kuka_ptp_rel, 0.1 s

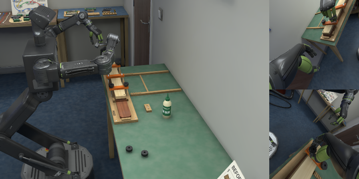R joints 92 4 -81 79 111 -67 -36, 407 156 115, 2 3 -100, -32 95 2, 23, tips 16 29 124, 23 68 125, 6 67 124, -10 43 56, -22 41 51. L joints 146 98 -119 107 105 -83 -22, 370 437 151, 0 0 -100, -82 58 0, 37, tips 15 -21 124, 23 -73 125, 6 -73 125, -10 -40 66, -22 -39 60. Torso joints 336. Base. Camera 235 -1685 916, 17 86 -48, 98 -20 0

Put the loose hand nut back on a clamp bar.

R: PTP_REL {A1 -0.09, A2 0.17, A3 -0.03, A4 0.25, A5 -0.07, A6 0.08, A7 0.04}
R: GRIP(8.3)
L: GRIP(36.8)
